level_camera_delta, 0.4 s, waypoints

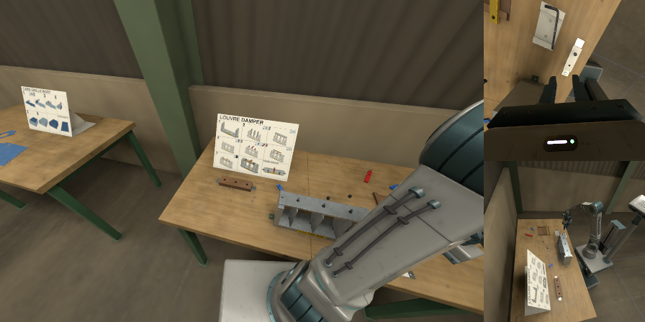R 531 535 167, 0 100 0, 23 0 -97, 29. Base. Camera 679, 0 69 72, 100 0 0

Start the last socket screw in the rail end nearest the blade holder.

R525541475500416500500
